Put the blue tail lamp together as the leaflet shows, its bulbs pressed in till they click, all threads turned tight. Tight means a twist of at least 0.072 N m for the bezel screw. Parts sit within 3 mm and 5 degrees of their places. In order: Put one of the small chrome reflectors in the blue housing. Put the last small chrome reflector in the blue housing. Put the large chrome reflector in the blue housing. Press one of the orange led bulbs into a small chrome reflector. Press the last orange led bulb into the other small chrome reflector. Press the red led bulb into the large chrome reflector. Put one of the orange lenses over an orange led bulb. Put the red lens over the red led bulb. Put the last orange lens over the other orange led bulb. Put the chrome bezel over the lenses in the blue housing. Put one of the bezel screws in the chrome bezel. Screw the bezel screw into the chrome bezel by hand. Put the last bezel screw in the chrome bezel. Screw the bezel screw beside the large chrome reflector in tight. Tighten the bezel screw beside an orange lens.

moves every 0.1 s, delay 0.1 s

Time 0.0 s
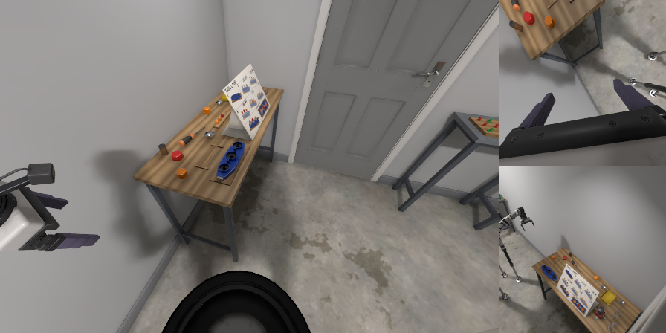C545 R408587296506592538580519442110e416589204

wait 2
B501498502
B502495504
B503492506
B504490507
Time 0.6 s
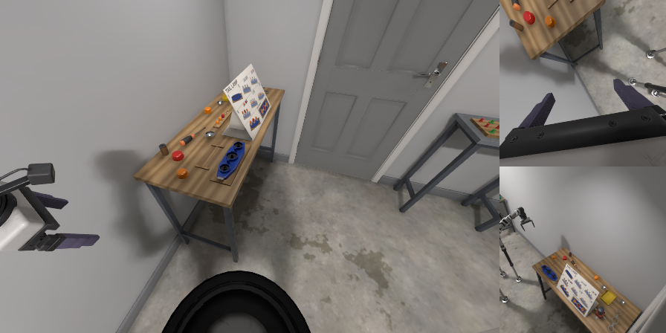C545 R408587296506592538580519442110e416589204

B506488509
B507486511
B507483513
B508481514
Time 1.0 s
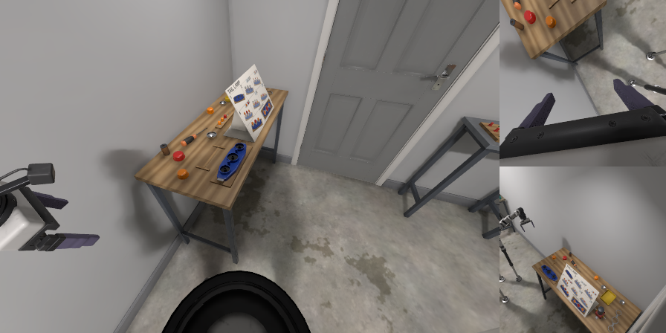C545 R408587296506592538580519442110e416589204

B509479516
B511477517
B512475519
B513473521
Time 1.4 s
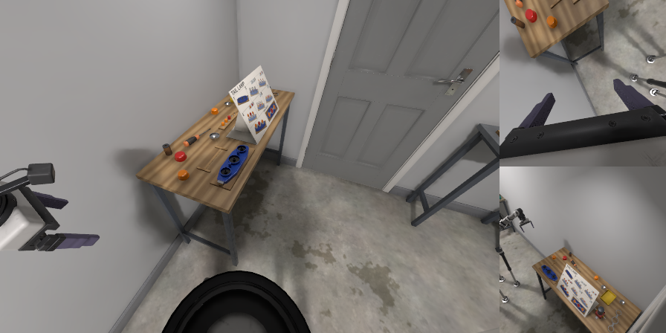C545 R408587296506592538580519442110e415589204

B513471522
B514469523
B515467525
B516465527
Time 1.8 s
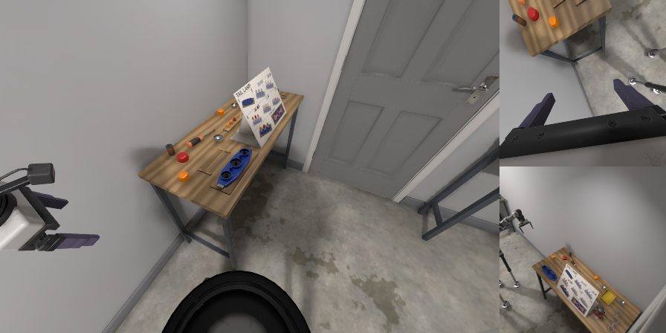C545 R408587296506592538580519442110e415589204

B516464528
B517463528
B518462529
B519460530
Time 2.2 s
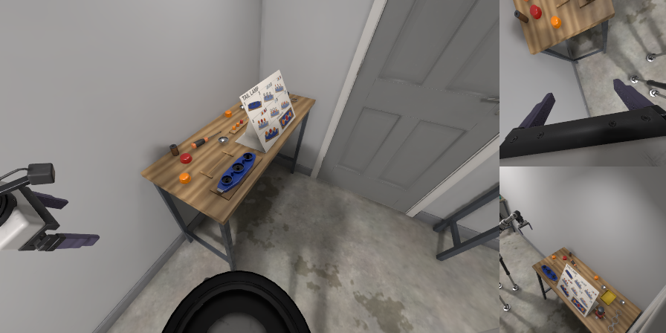C545 R408587296506592538580519442110e415589204

B519459532
B520457533
B520457533
B521456533
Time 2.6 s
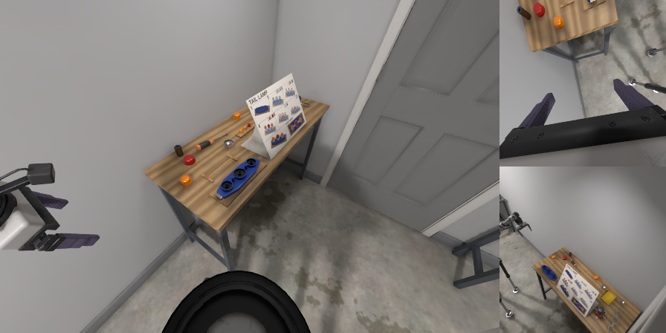C545 R408587296506592538580519442110e414589204

B521455534
B521454535
B521454535
B522454535
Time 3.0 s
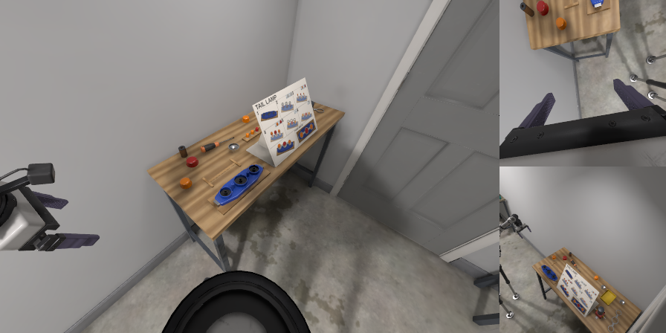C545 R408587296506592538580519442110e414589204

B522454536
B522454536
B522454536
B522454535
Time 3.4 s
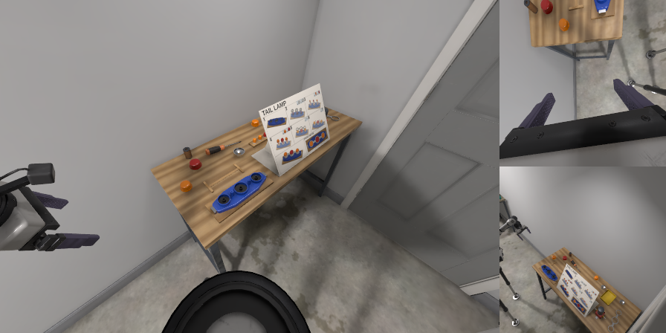C545 R408587296506592538580519442110e414589204

B522454535
B522454535
B521454535
B521455534
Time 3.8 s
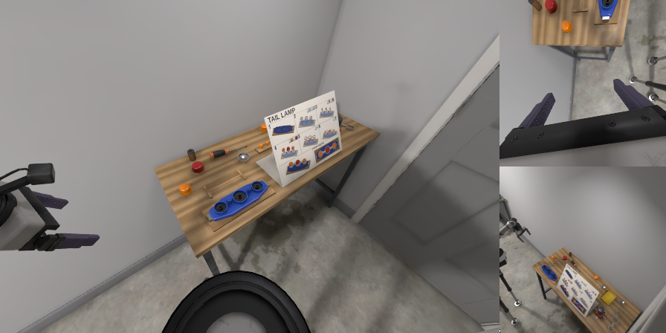C545 R408587296506592538580519442110e414589204

B520456534
B520457533
B520458532
B519459531
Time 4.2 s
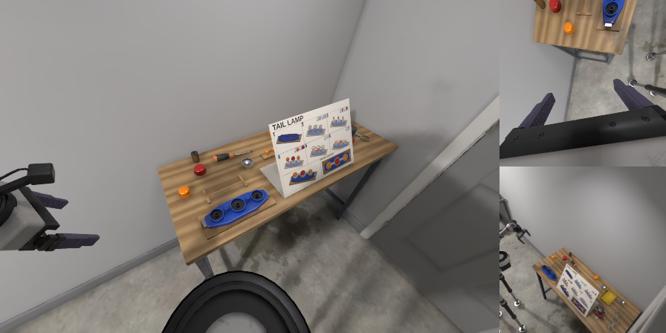C545 R408587296506592538580519442110e414589204

B518461530
B518462529
B518463529
B517464528
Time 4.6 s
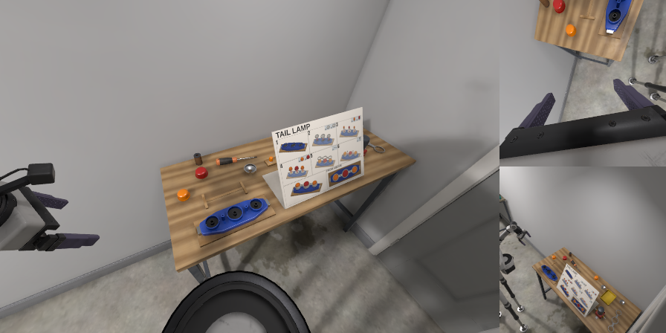C545 R408587296506592538580519442110e415589204

B515466526
B514468524
B514470523
B513471522
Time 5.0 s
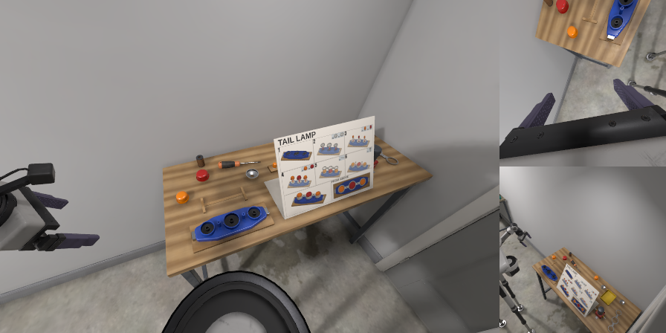C545 R408587296506592538580519442110e415589204

B512473520
B511475519
B510477517
B509480516
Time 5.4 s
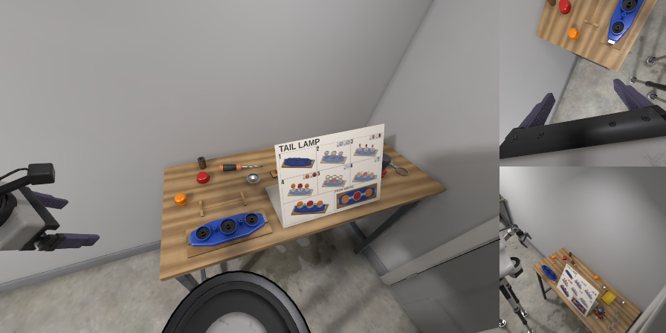C545 R408587296506592538580519442110e415589204

B509482514
B508484512
B506486510
B505489509
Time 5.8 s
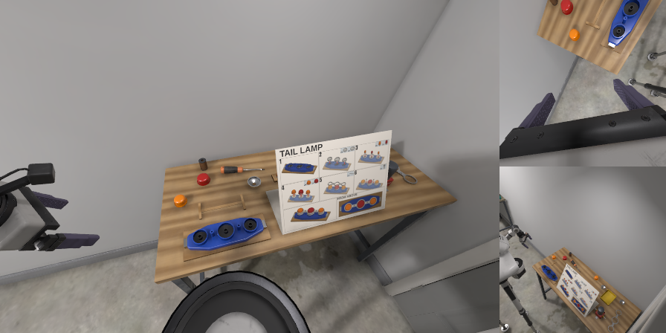C545 R408587296506592538580519442110e416589204

B504491507
B503493505
B501496503
hold
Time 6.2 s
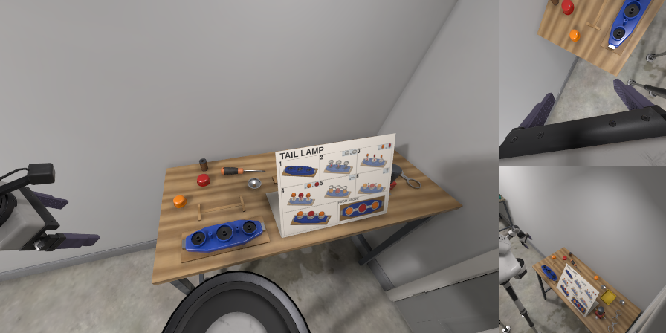C545 R408587296506592538580519442110e416589204

hold
hold
hold
hold
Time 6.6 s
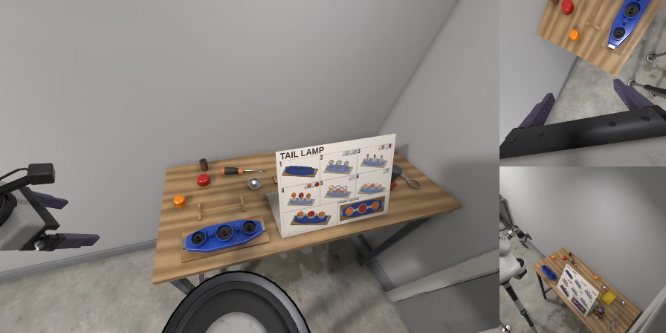C545 R408587296506592538580519442110e416589204

hold
R500502500
R500507500e500507500
R500516500e500516500
R500523500e500523500
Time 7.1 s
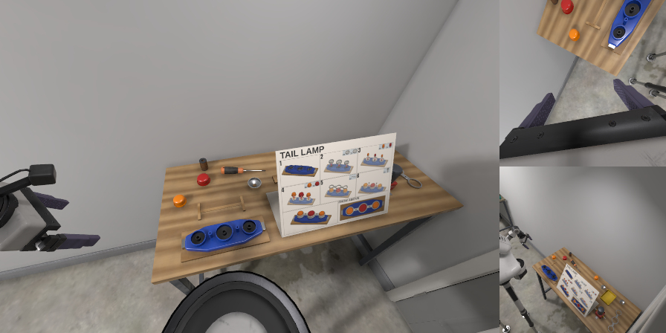C545 R408588296506592538580519442110e416589204

R500527500e501526499
R500526500e501525499
R500523500e500522500
R500521500e500521500
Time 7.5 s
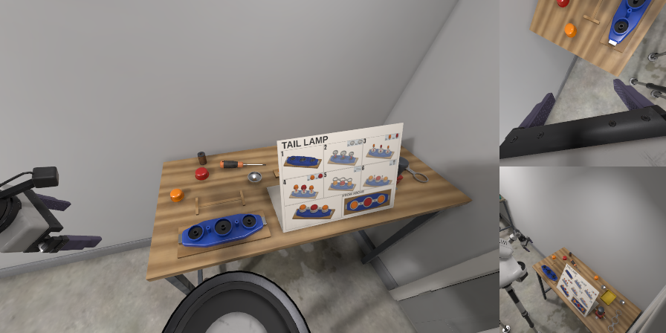C545 R408589296506592538580519442110e417591204

R500517500e499518501
R500509500e498512502
Re499505500
R500500500
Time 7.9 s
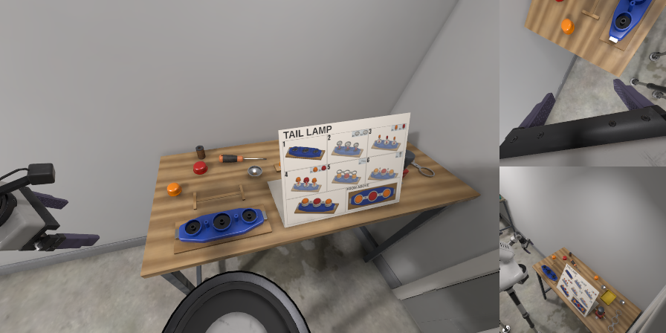C545 R408587296506592538580519442110e416589204

hold
hold
R501501501
R508502507e500492498
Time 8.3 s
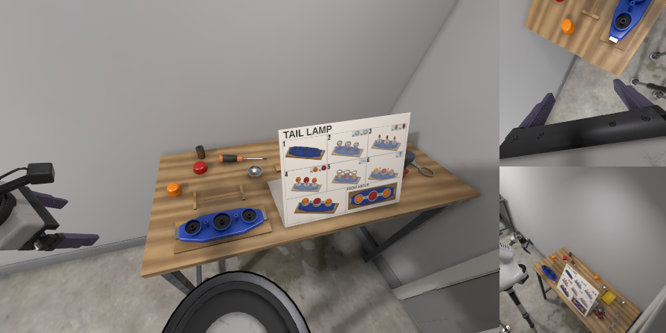C545 R408587296506592538580519442110e416589204

R517504515500500500460e500482496
R528506523500500500460e500469496
R536507529500500500460e495474507
R541508533501501499500e489485519
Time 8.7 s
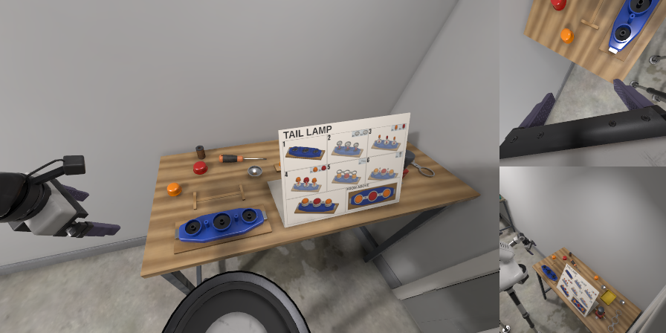C545 R417589304506592538580518442108e416582203

R543509536502502497466
R544508536504503495500
R545508536505503493500
R545508536505504492500
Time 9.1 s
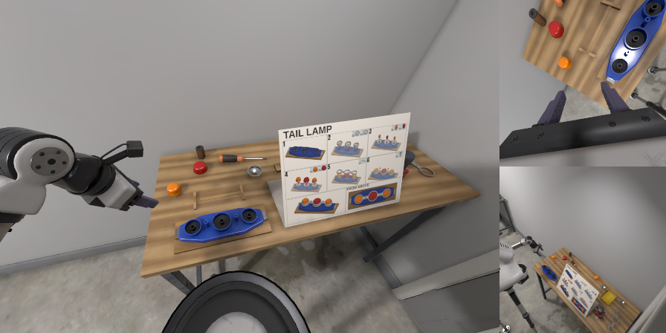C545 R436592319512591541579517441066e411578214

R544508537504504493500
R544508536504504493500
R545508536505504493500
R545508536505504493500
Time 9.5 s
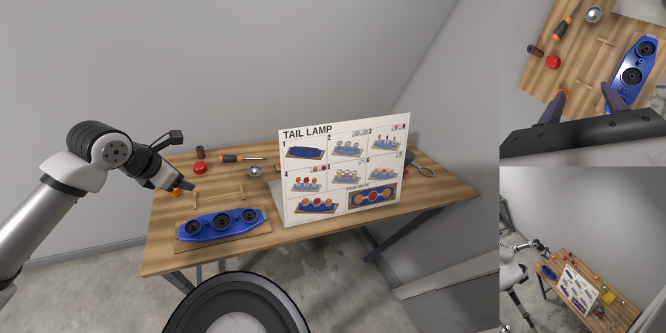C545 R452595332522587544577512438066e406579230

R545508535505504493500
R545508535505504492500
R545508535505504492500
R544508536505504493500
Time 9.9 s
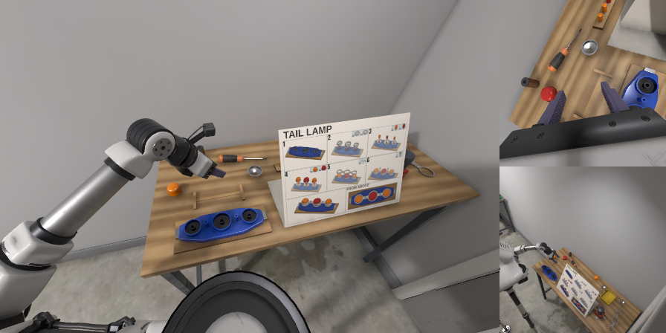C545 R474599349535580548574508433066e405582248

R544508536505504493500
R545509535505504493500
R545509534505504493500
R545508534505504493500
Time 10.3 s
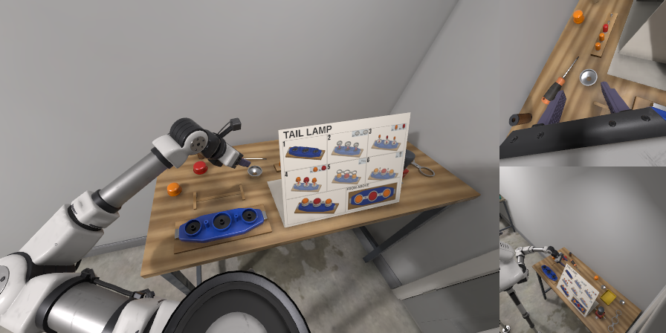C545 R493603364546573550571504429066e408586268

R545508535505503493500
R545508534505503493500
R545508533505504493500
R546507533505504493500
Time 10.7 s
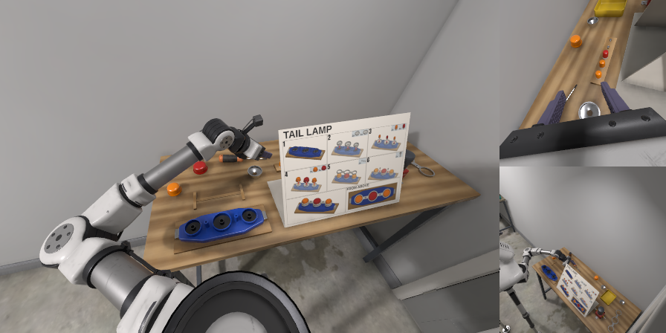C545 R513606378556565552567502426066e415591286

R547506532505503493500e529524537
R547506531504503494500e532523536
R547507529503502495500
R548505528
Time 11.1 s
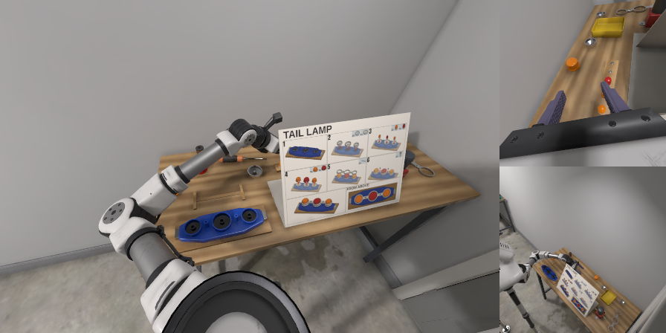C545 R533609391564556552563500422066e427599302

R549505527
R550504525501500500500
R550503523
R551501520
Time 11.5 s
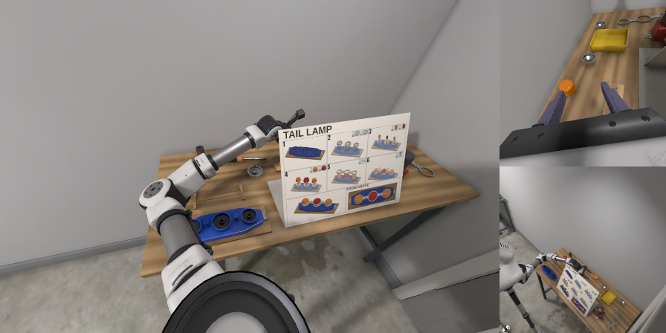C545 R554611401566555552562500422066e443599317

R552500518501499500500
R553500517
R552500516
R550503515
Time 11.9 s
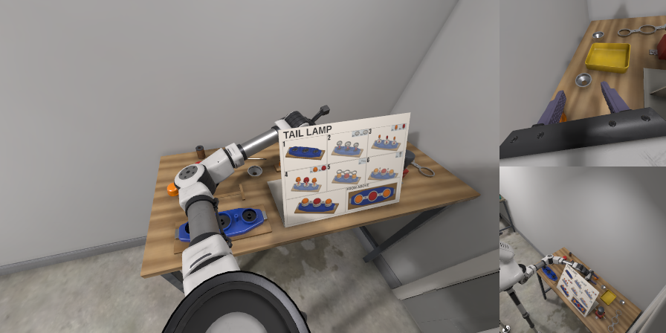C545 R577612409566555552562500422066e462597329

R545506514
R532510510
R518511506
R507508504
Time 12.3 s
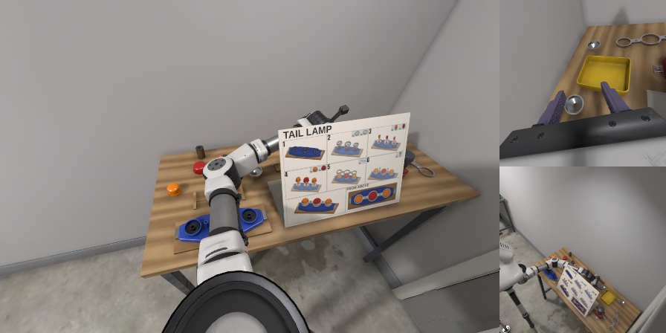C545 R594615413565555552562500422066e479595334

hold
hold
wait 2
R495503506
R490507512
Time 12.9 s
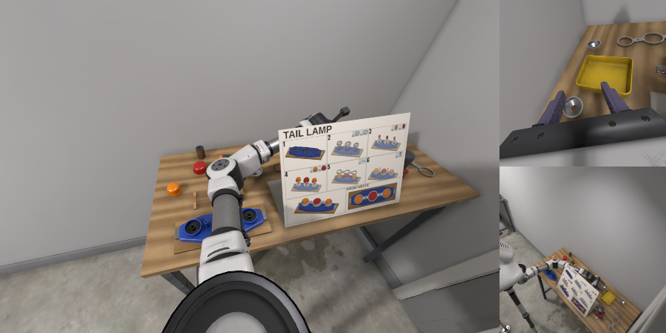C545 R595616414565555553563500422066e482596334

R487512516
R487517516
R491520511
R496520504
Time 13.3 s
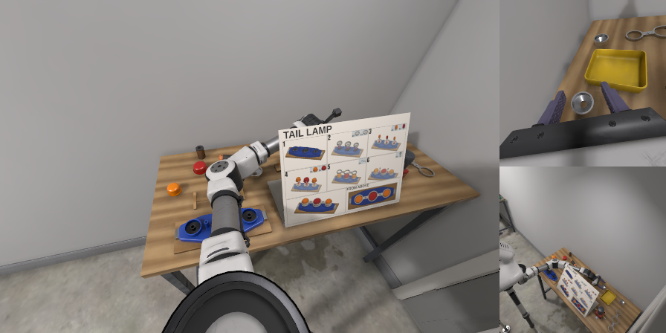C545 R590621420565555553563500422066e481598334

R500517501
R500512500
R500507500
hold
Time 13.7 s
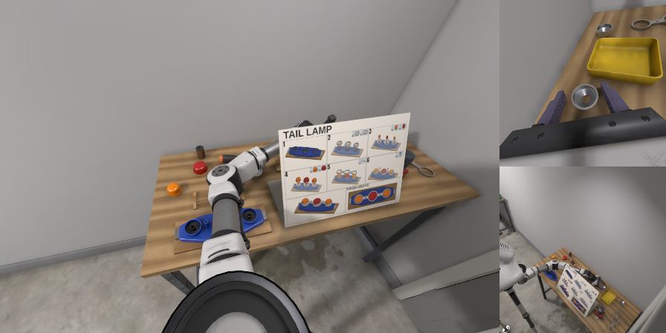C545 R589628421565555553563500422066e481602333

hold
R501500499500501500477
hold
hold
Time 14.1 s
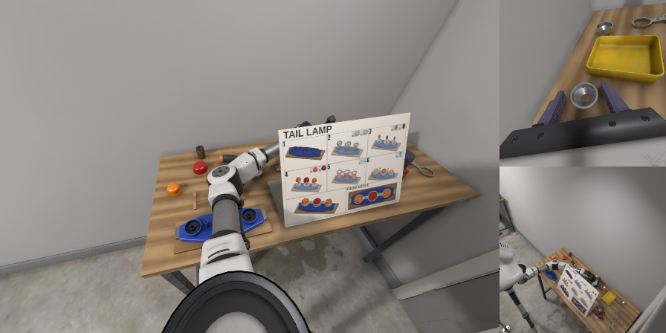C545 R589629421565555552562500422066e481602333

hold
hold
hold
hold
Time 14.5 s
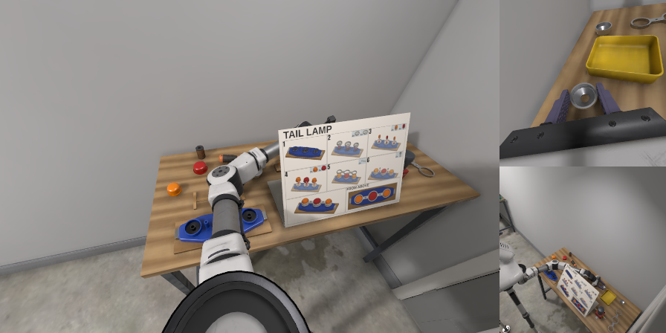C545 R589629421566555552562500422049e481602333

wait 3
R500489500
R498477500
R489467496
R478462492
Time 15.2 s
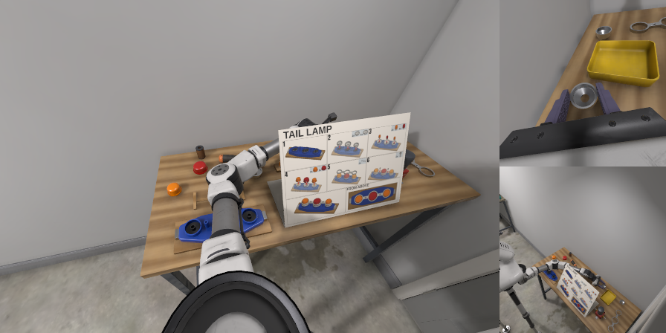C545 R589624421566555552562500422049e481600333

R468462489500499500500
R463464487
R460467486
R459468485
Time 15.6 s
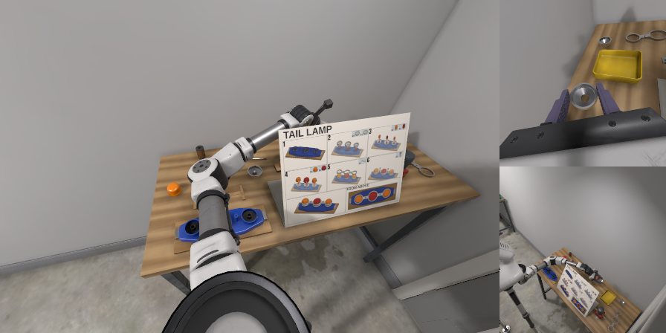C545 R577608416565554553563500422049e468594332

R459469484
R459468483
R460467482
R461467481
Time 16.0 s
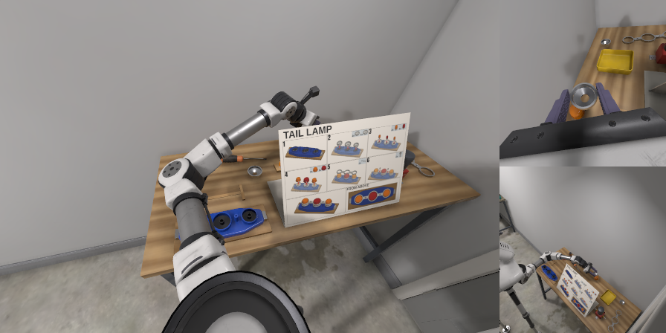C545 R560595409565554553563501422049e453589326

R461467481
R461467480
R462466480
R463466480
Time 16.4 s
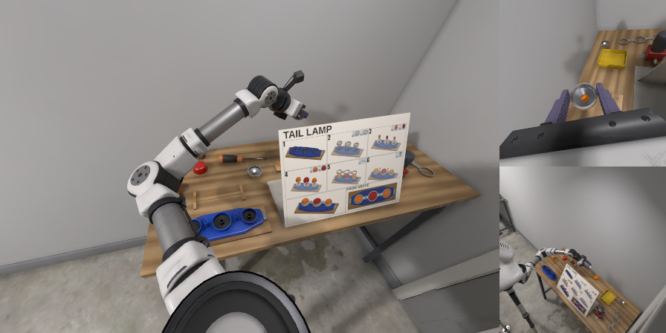C545 R543581401565554553563501422049e440585318

R463466479
R462467479
R462466480499500500500
R462466480
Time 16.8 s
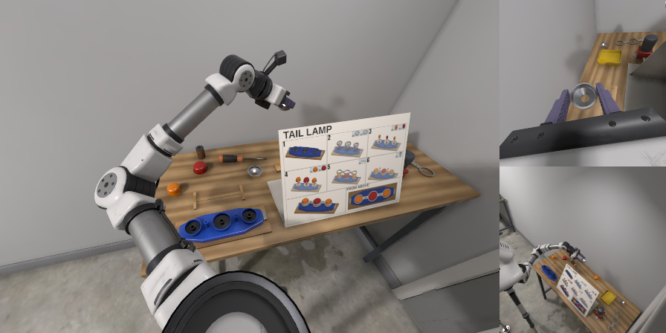C545 R527566392565554553563501422049e430580309

R462466480
R462466480
R464468481
R467471483
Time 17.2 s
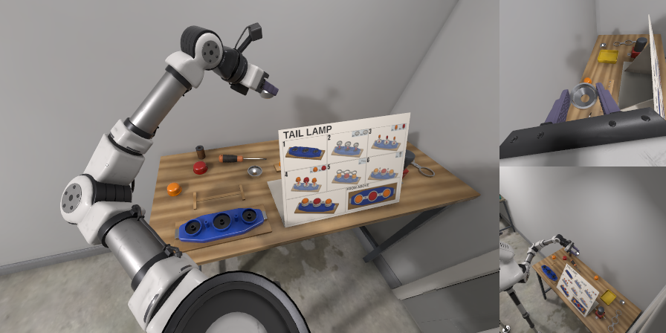C545 R511552383565554553563501422049e423575301

R475478487
R484485492
R492493496
hold
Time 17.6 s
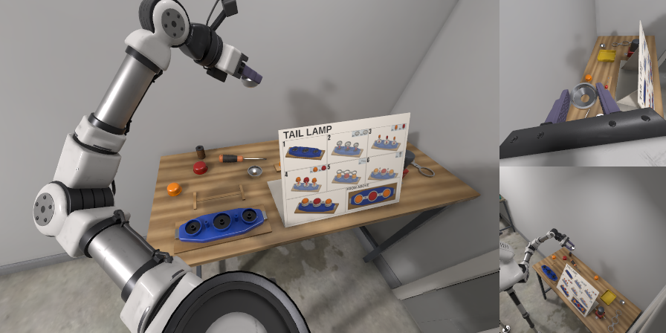C545 R500542377565554553562500422049e419571295

hold
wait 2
B499497500
B498493500
B496488500
